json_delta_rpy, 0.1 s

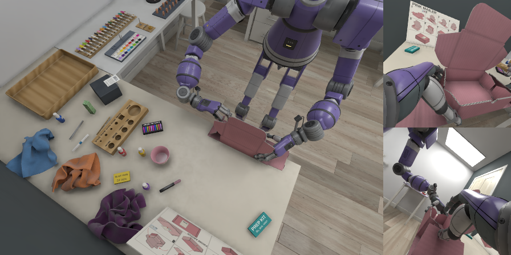R 452 -112 863, 1 74 -68, 1 68 74, 49, tips 15 14 124, 24 78 126, 6 78 125, -10 40 67. L 465 90 809, 3 -76 -64, -100 -2 -2, 96, tips 16 12 123, 21 -116 118, 4 -112 123, -11 -108 122. Base. Camera 958 24 1700, -41 -26 -88, -51 86 -2

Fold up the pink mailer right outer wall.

{"right": {"position": {"x": -0.2, "y": 6.6, "z": -2.9}, "rotation": {"roll": -1.7, "pitch": 0.1, "yaw": 0.0}, "grip": 0.54, "thumb": {"thumb_x": 0.0, "thumb_y": -1.1, "thumb_z": 0.0}, "middle": {"middle_x": 0.0, "middle_y": 1.1, "middle_z": 0.0}}}
